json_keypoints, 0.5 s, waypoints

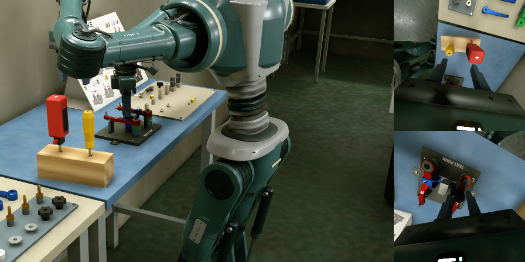R 367 45 85, -1 -1 -100, -71 71 0, 31. L 312 330 274, 0 0 -100, 99 17 0, 56. Base. Camera -663 1384 734, 46 -80 -39, -86 -52 4
{"right": {"points": [367.5, 46.7, 205.1, 384.6, 27.3, 85.2, 348.9, 63.1, 85.0]}, "left": {"points": [312.2, 329.1, 394.0, 349.5, 335.9, 274.0, 274.7, 323.4, 274.0]}, "base": [0.0, 0.0, 0.000]}

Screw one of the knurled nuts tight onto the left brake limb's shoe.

{"right": {"points": [366.1, 46.0, 205.9, 390.7, 52.0, 85.9, 342.1, 38.0, 85.9]}, "left": {"points": [312.1, 329.0, 394.1, 349.3, 335.8, 274.1, 274.6, 323.3, 274.2]}, "base": [-0.1, 0.1, 0.000]}
